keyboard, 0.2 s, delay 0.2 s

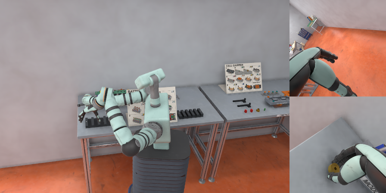R -455 1272 1809, 0 100 0, -18 0 98, 19, tips 13 24 105, 20 55 106, 5 56 106. L -265 832 1091, 0 100 0, 100 0 -4, 81, tips 13 10 103, 18 -89 104, 3 -90 105. Base. Camera 1287, 2 52 85, 100 -4 0

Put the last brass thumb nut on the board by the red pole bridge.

R> d1 r22 w3 x14
